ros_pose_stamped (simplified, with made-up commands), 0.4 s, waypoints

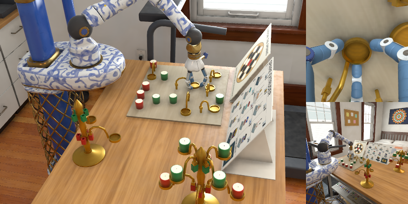R 566 96 23, 2 0 -100, 55 -83 1, 45, tips 0 -31 147, 26 16 147, -26 15 146. Base. Camera 833 -1457 1050, -24 78 -58, 97 25 -6
pose: {position: {x: 0.5660, y: 0.0958, z: 0.0229}, orientation: {x: 0.957, y: 0.289, z: 0.009, w: 0.002}}
gripper: {position: 0.0450}
thumb: {thumb_x: 0.0000, thumb_y: -0.0309, thumb_z: 0.1465}
index: {index_x: 0.0263, index_y: 0.0157, index_z: 0.1468}
middle: {middle_x: -0.0261, middle_y: 0.0147, middle_z: 0.1464}
base: {forward: 0.0000, left: 0.0000, turn_left: 0.000}

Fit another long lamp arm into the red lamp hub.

pose: {position: {x: 0.5661, y: 0.0961, z: 0.0206}, orientation: {x: 0.957, y: 0.289, z: 0.010, w: 0.001}}
gripper: {position: 0.0273}
thumb: {thumb_x: 0.0000, thumb_y: -0.0209, thumb_z: 0.1430}
index: {index_x: 0.0132, index_y: 0.0074, index_z: 0.1412}
middle: {middle_x: -0.0122, middle_y: 0.0071, middle_z: 0.1409}
